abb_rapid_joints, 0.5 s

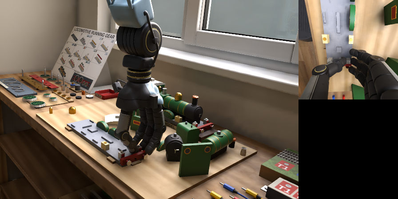R joints 35 38 26 124 -41 23 11, 588 -126 48, 5 0 -100, 98 21 5, 9, tips 0 -16 176, 30 12 177, 0 16 179, -30 12 177. Torso joints 477. Camera 260 -745 397, 47 83 -30, 88 -47 7
MoveAbsJ [35.3,38.3,25.5,123.7,-40.5,23.0,10.7], vmax, fine, tool0;
g_MoveTo 8.8;
Set_thumb [0.0,-16.4,176.1];
Set_index [30.3,11.8,177.1];
Set_middle [0.0,15.6,178.9];
Set_ring [-30.3,12.2,177.2];
Set_torso [477.2];

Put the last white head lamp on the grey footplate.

MoveAbsJ [35.1,38.5,25.3,123.6,-40.6,22.9,10.8], vmax, fine, tool0;
g_MoveTo 18.7;
Set_thumb [0.0,-22.2,175.7];
Set_index [30.3,17.2,177.1];
Set_middle [0.0,20.8,177.9];
Set_ring [-30.3,17.4,177.2];
